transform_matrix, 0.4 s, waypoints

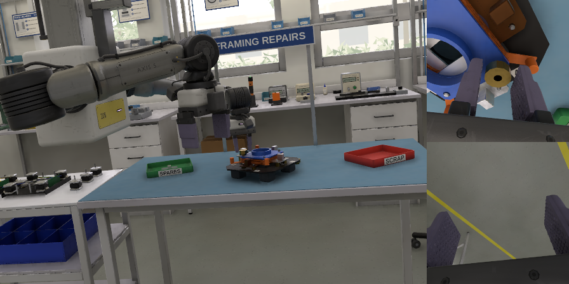R 470 -400 257, 0 0 -100, 47 88 0, 94. L 454 215 105, 0 0 -100, -97 -23 0, 34. Base. Camera 677 -1312 412, -21 96 -18, 98 19 -12
right matrix: -0.882 0.472 0.001 0.470 0.472 0.882 0.003 -0.400 0.000 0.004 -1.000 0.257; gripper: 0.094
left matrix: 0.225 -0.974 0.002 0.454 -0.974 -0.225 0.000 0.215 0.000 -0.002 -1.000 0.105; gripper: 0.034
base: 0.000 0.000 0.000

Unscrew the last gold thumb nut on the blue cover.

right matrix: -0.886 0.464 0.004 0.470 0.464 0.886 0.002 -0.401 -0.002 0.004 -1.000 0.257
left matrix: -0.069 -0.998 0.001 0.454 -0.998 0.069 0.000 0.215 0.000 -0.001 -1.000 0.104; gripper: 0.041
